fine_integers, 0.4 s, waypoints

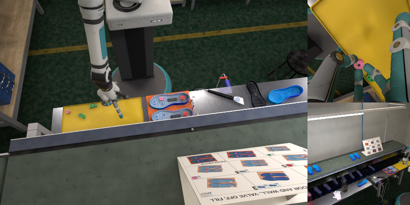R 466 -146 84, 0 0 -100, 8 -100 0, 19, tips 0 -17 146, 100 -32 140, 10 15 146, -10 14 146, -100 -33 140. Base. Camera 962 6 1035, -43 6 -90, 14 99 0
46593,-14575,8382,31345,1188,-37,1899,0,-1692,14619,9992,-3239,13991,1039,1477,14600,-1040,1409,14570,-10001,-3267,13967,0,0,0

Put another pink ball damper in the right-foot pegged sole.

47466,-2808,8415,31415,-356,74,442,0,-1394,14484,10429,-3390,13598,876,1222,14474,-941,1228,14465,-9988,-3269,13977,-2,1,1
